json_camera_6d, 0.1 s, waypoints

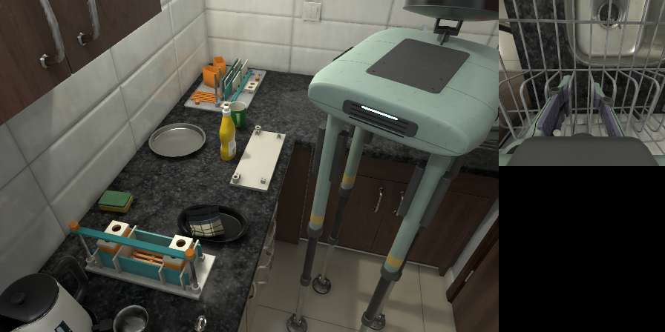R 911 -229 1425, -5 75 66, 28 -63 73, 33. Base. Camera 907, 0 -76 -65
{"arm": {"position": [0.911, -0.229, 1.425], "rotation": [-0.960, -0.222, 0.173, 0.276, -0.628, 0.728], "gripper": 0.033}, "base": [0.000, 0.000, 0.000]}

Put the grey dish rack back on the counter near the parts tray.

{"arm": {"position": [0.884, -0.242, 1.421], "rotation": [-0.962, -0.212, 0.171, 0.268, -0.625, 0.733], "gripper": 0.000}, "base": [0.000, 0.000, 0.000]}
